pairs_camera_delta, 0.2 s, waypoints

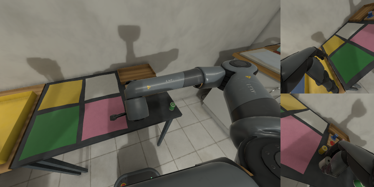R -43 107 558, 0 67 75, -15 -74 66, 24, tips 17 25 123, 25 65 125, 6 65 124, -13 41 59. L -550 139 308, 0 67 74, 21 73 -65, 96, tips 17 13 122, 29 -106 123, 6 -107 125, -18 -107 121. Base. Head -12 48. Camera 553, 0 -67 -74

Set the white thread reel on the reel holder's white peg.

R: position x=+20 y=-71 z=+10 rotation rx=-0.5 ry=+0.0 rz=+0.0 grip=-14 thumb thumb_x=+2 thumb_y=+16 thumb_z=-4 index index_x=-1 index_y=-8 index_z=-2 middle middle_x=+0 middle_y=-7 middle_z=-3 ring ring_x=+0 ring_y=+1 ring_z=-1 | L: position x=-1 y=+0 z=+0 | base forward=+0 left=+0 turn_left=+0.0 | head pan=+0.1 tilt=+0.0
